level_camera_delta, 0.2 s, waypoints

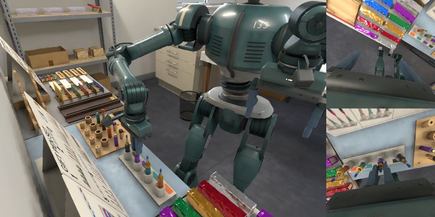R -78 471 532, 0 100 0, -62 0 79, 16. L 260 254 387, 0 100 0, -80 0 60, 110. Base. Camera 1355, 1 51 86, 100 -2 0

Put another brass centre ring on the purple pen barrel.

R500500500500500500484 L500500500 B500500500
